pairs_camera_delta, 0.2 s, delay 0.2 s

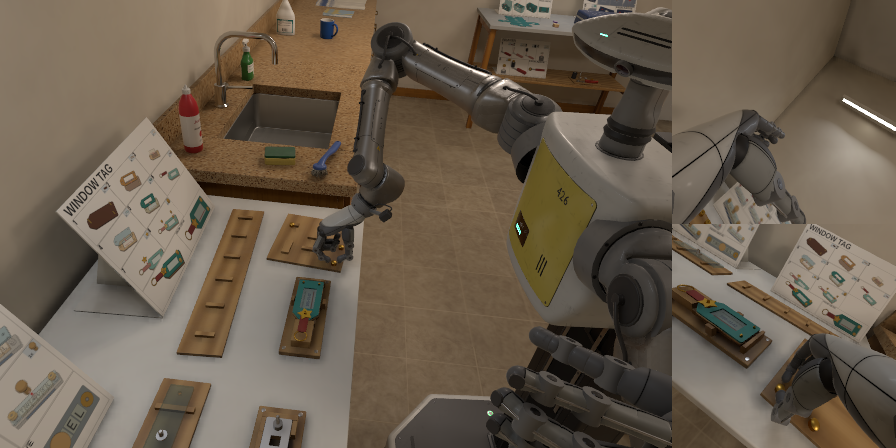R -5 92 1134, -6 89 45, -100 -2 -8, 5, tips 17 36 122, 18 66 123, 7 47 80, -11 43 71. L 151 101 340, -79 -43 44, 53 -12 84, 104, tips 9 10 133, 25 -112 135, 7 -113 135, -11 -113 131. Base. Camera 765, 6 -80 -59

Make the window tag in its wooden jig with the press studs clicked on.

R: position x=-1 y=+0 z=+0 rotation rx=+0.3 ry=-0.6 rz=+0.0 grip=-5 thumb thumb_x=+1 thumb_y=+5 thumb_z=+0 index index_x=+1 index_y=-4 index_z=+0 middle middle_x=+0 middle_y=+0 middle_z=+0 ring ring_x=+0 ring_y=+1 ring_z=+0 | base forward=+0 left=+0 turn_left=+0.0
